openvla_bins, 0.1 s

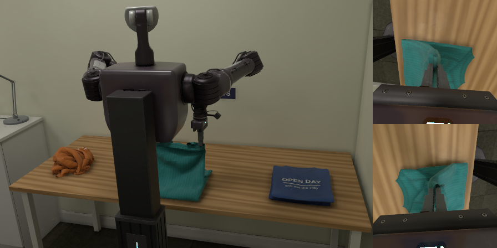R 70 94 1846, 2 97 26, -28 25 -93, 3. L -138 83 1907, 2 96 26, 28 -26 92, 8. Base. Camera 938, -5 -94 -33

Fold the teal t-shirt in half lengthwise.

131 132 138 128 128 128 1 130 132 137 127 128 129 18 128 128 128
